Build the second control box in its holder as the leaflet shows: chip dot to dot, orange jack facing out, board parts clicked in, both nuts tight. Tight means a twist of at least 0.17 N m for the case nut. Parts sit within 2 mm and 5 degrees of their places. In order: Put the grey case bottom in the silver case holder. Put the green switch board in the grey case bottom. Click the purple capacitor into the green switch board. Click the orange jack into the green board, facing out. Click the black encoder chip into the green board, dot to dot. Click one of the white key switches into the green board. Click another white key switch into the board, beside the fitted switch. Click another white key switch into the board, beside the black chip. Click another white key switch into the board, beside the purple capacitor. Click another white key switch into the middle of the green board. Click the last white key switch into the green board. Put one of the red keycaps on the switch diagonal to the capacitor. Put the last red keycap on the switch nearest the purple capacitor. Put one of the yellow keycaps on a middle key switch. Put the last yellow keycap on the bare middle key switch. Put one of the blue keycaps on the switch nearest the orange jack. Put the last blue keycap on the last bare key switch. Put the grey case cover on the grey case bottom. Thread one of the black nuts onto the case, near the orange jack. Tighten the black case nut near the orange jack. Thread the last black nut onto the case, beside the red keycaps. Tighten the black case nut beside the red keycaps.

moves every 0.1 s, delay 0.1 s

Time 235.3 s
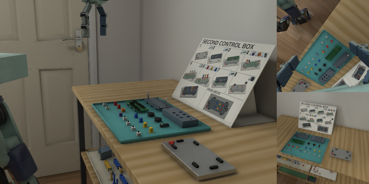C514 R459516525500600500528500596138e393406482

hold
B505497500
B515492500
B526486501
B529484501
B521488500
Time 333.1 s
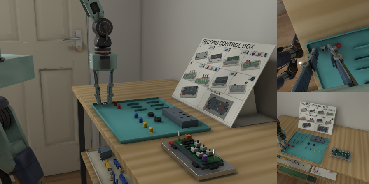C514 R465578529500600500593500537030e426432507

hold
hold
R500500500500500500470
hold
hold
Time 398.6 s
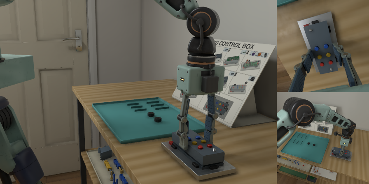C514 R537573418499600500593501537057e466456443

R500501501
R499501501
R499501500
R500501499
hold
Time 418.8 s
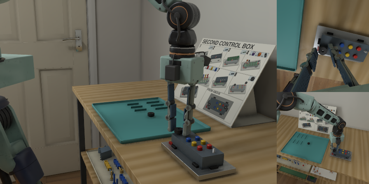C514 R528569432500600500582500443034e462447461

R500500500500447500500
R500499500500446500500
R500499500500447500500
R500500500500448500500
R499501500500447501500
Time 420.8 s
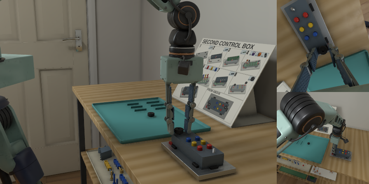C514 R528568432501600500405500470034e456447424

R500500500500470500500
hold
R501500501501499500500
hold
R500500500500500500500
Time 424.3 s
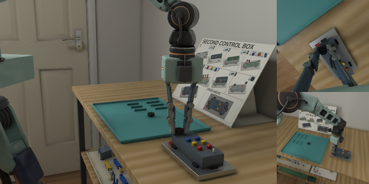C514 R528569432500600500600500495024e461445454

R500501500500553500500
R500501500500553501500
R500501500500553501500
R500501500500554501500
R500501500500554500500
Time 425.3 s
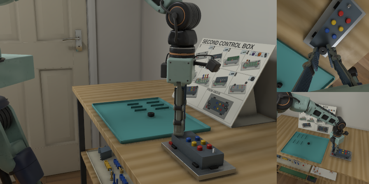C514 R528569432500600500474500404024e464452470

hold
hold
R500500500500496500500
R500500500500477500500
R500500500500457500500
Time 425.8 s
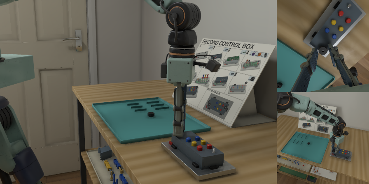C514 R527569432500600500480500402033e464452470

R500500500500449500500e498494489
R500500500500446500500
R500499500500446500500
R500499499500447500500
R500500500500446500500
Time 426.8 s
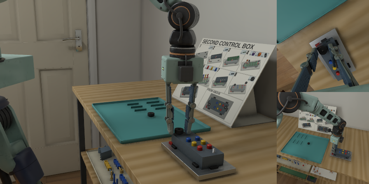C514 R528569432500600500598500521033e461445454

R499500500500448500500
R499500500500447500500
R500500500500447500500
R500500500500446500500
R500500499500446500500
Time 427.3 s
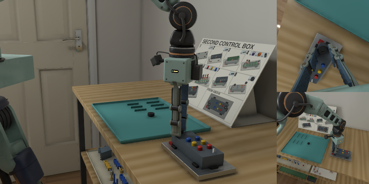C514 R527569432500600500534500594033e460444445

R500500499500447500500
R500500500500448500500
R500500501500447500500
R500500500500446500500
R500500500500447500500
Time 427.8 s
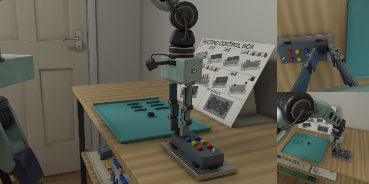C514 R528569432500600500439501580033e458444436

R500500500500446500500
R500500500500446500500
R500501500500448500500
R500501500500447500500
R500500500500446500500
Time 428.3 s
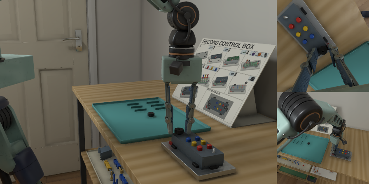C514 R528569432501600500400501491033e456446427

R500500500500450500500
R501500500500470500500
hold
R500500500500499500500
hold
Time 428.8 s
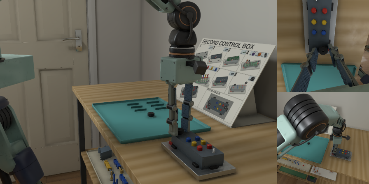C514 R528569432501600500422501438033e455449421

R500500500500500500467
hold
hold
hold
hold
hold
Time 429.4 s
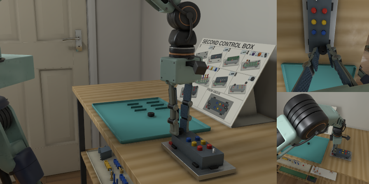C514 R528569432501600500422501438024e455449421

R500500500500504500500
R500500500500523500500
R500501500500543500500
R500501500500551500500
R500501500500553500500
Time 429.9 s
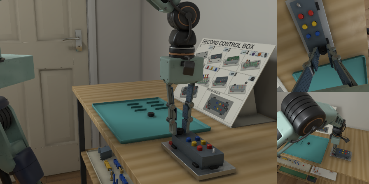C514 R528569432501600500403501477024e456447423

R500501500500553500500
R500501500500554500500
R500501500500553500500
R500501500500553500500
R500501500500553500500
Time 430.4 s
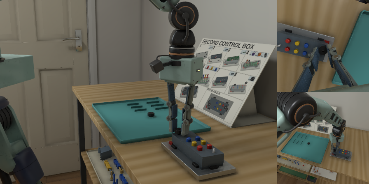C514 R528569432501600500428500570024e457445433

R500501500500553501500
R500501500500553501500
R500501500500554500500
R500501500500552500500
R500501500500552500500
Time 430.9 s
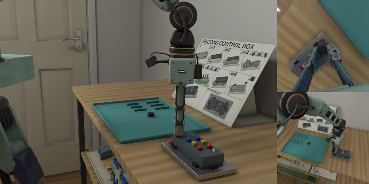C514 R527569432500600500521500598024e459444442

R500501500500553500500
R500501500500554500500
R500501500500554500500
R500501500500554500500
R500501500500553500500
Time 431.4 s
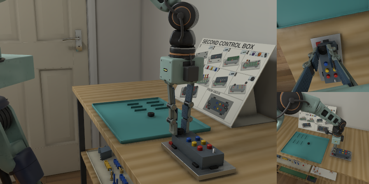C514 R528569432500600500594500535024e461445451

R500501500500553500500
R500501500500553500500
R500501500500554500500
R500501499500553500500
R500501499500552501500
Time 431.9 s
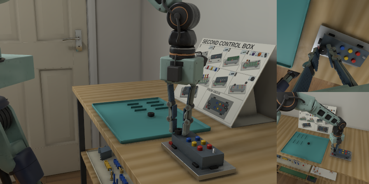C514 R528569432500600501579500439024e462447460

R500501500500553501500
R500501500499553501500
R499501500500553500500
R499501500500550500500
R500501500500530501500
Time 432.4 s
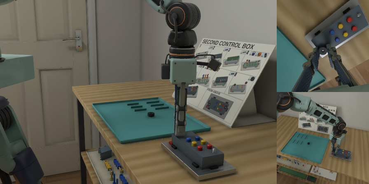C514 R527569432501600500490500400024e463451468

R500500500500510501510
R500500500500501500509
hold
hold
R500500500500496500500
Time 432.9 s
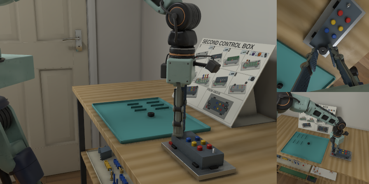C514 R527569432500600500473500404033e464452470

R500500500500478500500
R500500500500458500500
R500499500500448500500
R500500500500447500500
R500500500500447500500
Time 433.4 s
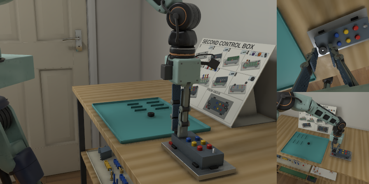C514 R527569432500600500536500407033e463450466

R500500500500447500500
R500500500500446500500
R500500500500447500500
R500500500500447500500
R500500500501446500500
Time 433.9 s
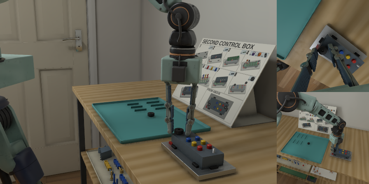C514 R528569432500600499598500480033e462446458

R500500500501446500500
R500500500500447500500e497497487
R499500500500446500500
R499500501500447500500
R500499499500447500500
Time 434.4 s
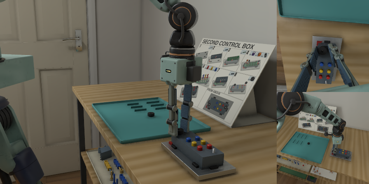C514 R527569432500600500569500573033e460445449

R501499500500446500500
R501500500500446500500
R500501500500448500500
R499500500500448500500
R500500500500448500500
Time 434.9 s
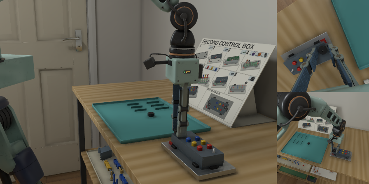C514 R528569432500600500474500597033e459444440

R500500500500447500500
R500500500500447500500
R500500500500446500500
R500500500500447500500
R500501500500446500500
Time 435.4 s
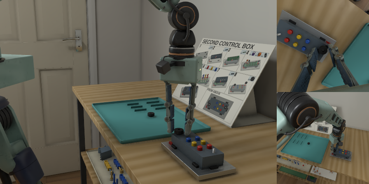C514 R528569432501600500405501530033e457445430

R500500500500447500500
R500500500500446500500
R500500500500450500500
R500501500500470500500
R501500500500490500500
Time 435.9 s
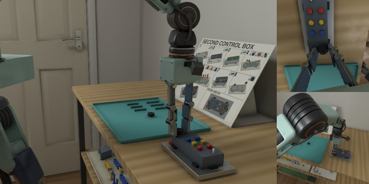C514 R528569432501600500420501440033e455448421

hold
R500500500500500500500
hold
R500500500500500500467
hold
hold
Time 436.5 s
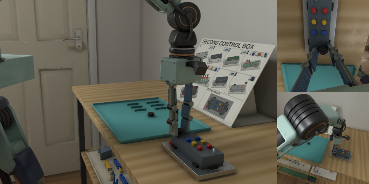C514 R528569432501600500422501437027e455449421

hold
hold
hold
R500500500500504500500
R500500500500523500500
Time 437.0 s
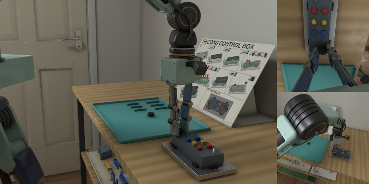C514 R528569432501600500422501438024e455449421

R500501500500543500500
R500501500500552500500
R500501500500553500500
R500501500500554500500
R500501500500554500500
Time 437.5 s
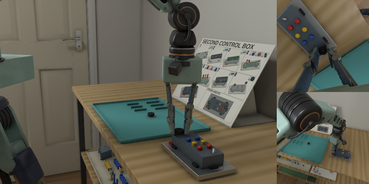C514 R528569432500600500401500515024e456446427

R500501500500554500500
R500501500500552500500
R500501500500553500500
R500501500500553501500
R500501500500554501500
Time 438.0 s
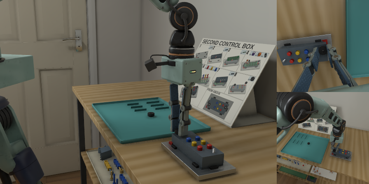C514 R527569432501600500461500592024e458444436

R500501500500553500500
R500501500500553500500
R500501499500553500500
R500501500500554500500
R500501500500554500500
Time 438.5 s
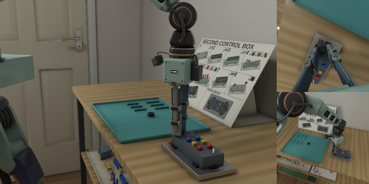C514 R527569432500600500557500582024e460444446

R500501500500553500500
R500501500500553500500
R500501499500554500500
R500501499500554500500
R500501500500553500500
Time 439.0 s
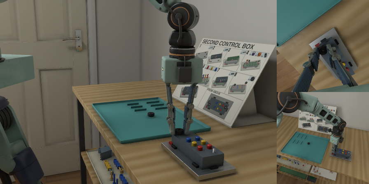C514 R527569432500600500600500495024e461446455

R500501500500553500500
R500501500500553501500
R500501500500554501500
R499501500499554500500
R499501500499553500500
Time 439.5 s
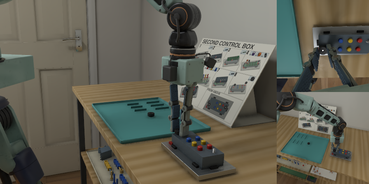C514 R528569432500600501549501413024e463449463

R500501500500554500500
R500501500500551500500
R500501500500532500500
hold
hold
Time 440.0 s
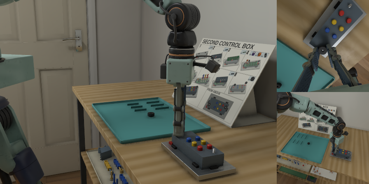C514 R527569432501600500475500403024e464452470

hold
R500500499500501500510
R500500499500501500509
hold
hold
R501496501
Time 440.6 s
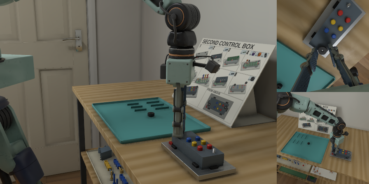C514 R527569431500600500474500404033e464452470

R500488501
R500485501500496500500
R499489501500490500500
R500493503500485501509
R499494505500482501500
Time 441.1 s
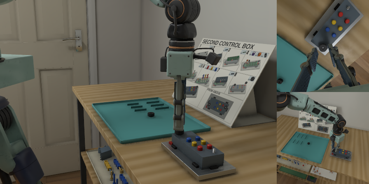C514 R527565432501600500480500402033e462449471

R498495508500481500500
R497495512500482500500
R497495514500482500500
R497497516500481500500
R496497517500481500500
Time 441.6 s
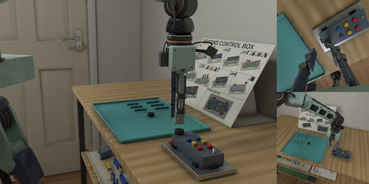C514 R526562437500600500515500401042e459445471

R495498520500482500500
R495498522500482500500
R495499522500482500500
R495499524500481500500
R495499525500481500500e494495510
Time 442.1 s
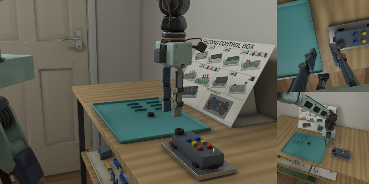C514 R523560448500600500548500412042e456440474

R494500525500481501500
R494501526500482501500
R494501526500482500500
R494502526500481500500
R494503526501482500500
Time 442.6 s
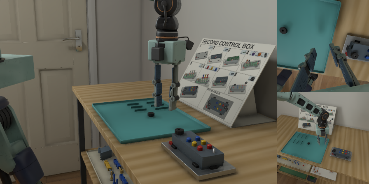C514 R520560462500600500576500435042e452437479

R494503527501482500500
R494502526500482500500
R494503526500481500500
R495504525500481500500
R495505524500482500500
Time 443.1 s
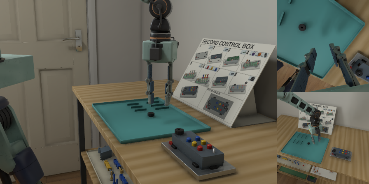C514 R516562476500600500594500466042e449436483

R495505523500482500500
R495505522500482500500
R495505521500481500500
R496506519500481501500
R496506517500482501500
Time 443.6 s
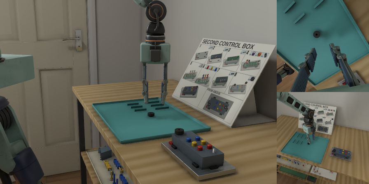C514 R513565489500600500600500501042e447436486

R497506515500482500500
R497506513501481500500
R498507510501482500500
R499507507500482500500
R499506505500483500500
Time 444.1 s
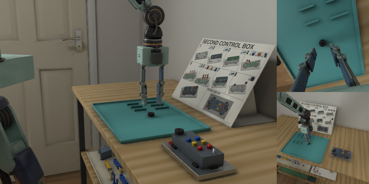C514 R511568496500600500594500535042e449437486

R499506503500487500500
R499507501500492500500
R500506501
hold
hold
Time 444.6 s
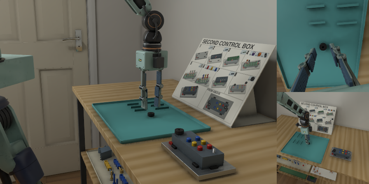C514 R511572498499600500584501554042e450439486

hold
R500506499
R500512499
R500513500
R500510500
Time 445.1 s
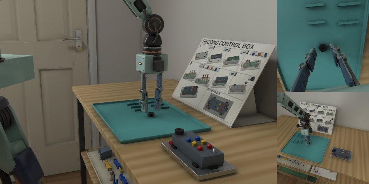C514 R511575498499600500585501553042e451441486

R500507500
R500505500
hold
hold
R500500500500499500460
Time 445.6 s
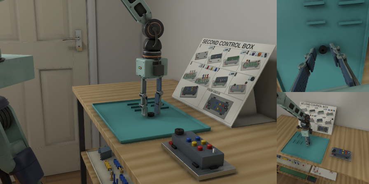C514 R511578498500600500585501553042e453443486

R500500500500499500460
R500500500500500500460
hold
hold
hold
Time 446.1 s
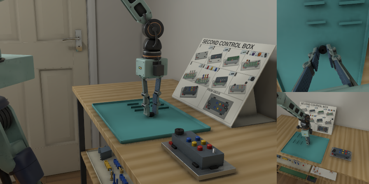C514 R511578498500600500584501554024e453443486

R500499500
R500495499500496500500
R501491497500492500500
R503488491500487500500
R505487484500483500500
